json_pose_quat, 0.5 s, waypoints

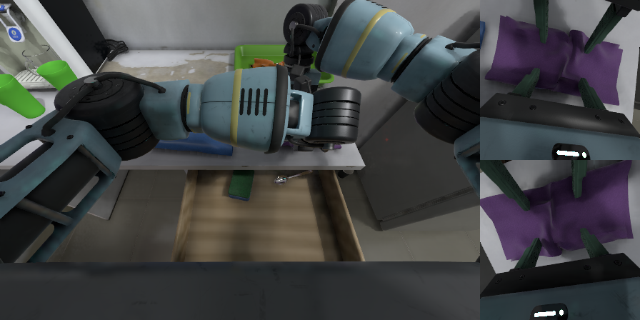R 612 -140 148, -30 0 -96, 4 100 -1, 76. L 535 -138 149, 56 -2 -83, -4 -100 0, 76. Base. Head 0 57. Camera 233 0 500, 54 0 -84, 0 -100 0
{"right": {"position": [0.612, -0.140, 0.148], "rotation": [0.149, -0.020, -0.989, 0.001], "gripper": 0.076}, "left": {"position": [0.535, -0.138, 0.149], "rotation": [0.003, 0.956, -0.018, 0.292], "gripper": 0.076}, "base": [0.000, 0.000, 0.000], "head": [-0.002, 1.001]}

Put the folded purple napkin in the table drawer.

{"right": {"position": [0.609, -0.139, 0.141]}, "left": {"position": [0.534, -0.136, 0.142], "rotation": [0.003, 0.956, -0.015, 0.293]}, "head": [-0.004, 0.999]}
